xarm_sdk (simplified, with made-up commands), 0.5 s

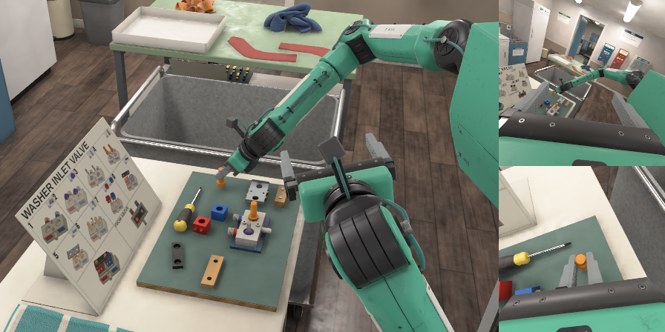R 540 -569 75, 52 -36 -78, -57 -82 0, 16. L 519 122 595, -14 -99 -7, -97 12 21, 110. Base. Camera 786 742 1028, -20 -80 -57, -98 22 4
right.set_servo_cartesian([539.9, -568.7, 74.7, -179.7, -38.9, -35.1])
right.set_gripper_position(125)
left.set_servo_cartesian([519.0, 122.4, 595.3, 108.5, -77.0, -26.0])
left.set_gripper_position(850)
base.move(0.0, 0.0, 0.0)

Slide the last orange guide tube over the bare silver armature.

right.set_servo_cartesian([528.0, -471.8, 138.7, -179.7, -38.9, -26.6])
right.set_gripper_position(88)
left.set_servo_cartesian([518.3, 123.0, 595.5, 108.4, -77.1, -25.8])
base.move(0.0, -0.1, 0.0)
